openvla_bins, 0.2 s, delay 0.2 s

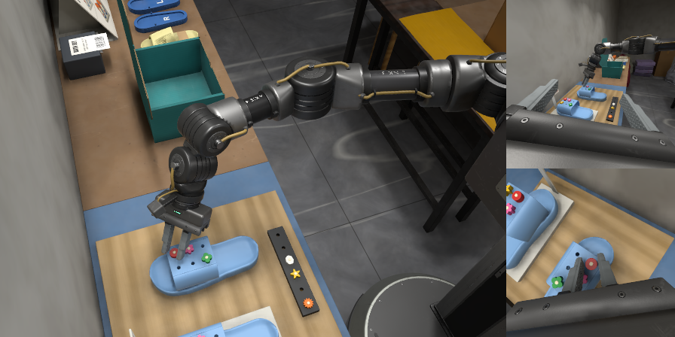R -169 174 1004, -25 88 40, -91 -36 23, 25. L 226 293 634, -68 -56 47, 70 -32 64, 110. Camera 1878, 3 -59 -81

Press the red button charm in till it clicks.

128 128 127 128 128 128 58 128 128 128 128 128 128 255
